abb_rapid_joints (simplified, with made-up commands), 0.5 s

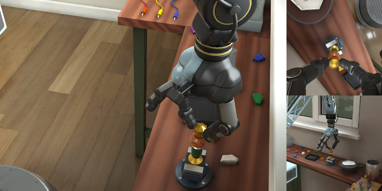R joints 27 37 35 106 -28 46 -123, 700 -1 160, 0 0 -100, -83 56 0, 19, tips 0 -22 175, 30 106 171, 0 20 178, -30 107 170. Torso joints 528. Camera 695 -502 688, -16 72 -68, 98 22 0
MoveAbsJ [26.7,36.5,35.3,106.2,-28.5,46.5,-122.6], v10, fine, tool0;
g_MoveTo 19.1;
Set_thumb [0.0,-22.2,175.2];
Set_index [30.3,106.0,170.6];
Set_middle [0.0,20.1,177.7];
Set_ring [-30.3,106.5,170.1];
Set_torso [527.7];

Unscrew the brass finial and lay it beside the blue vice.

MoveAbsJ [34.7,40.5,46.9,106.5,-38.6,50.2,-164.6], v100, fine, tool0;
g_MoveTo 4.5;
Set_thumb [0.0,-16.4,173.3];
Set_index [30.3,98.0,175.6];
Set_middle [0.0,10.9,174.8];
Set_ring [-30.3,98.5,174.4];
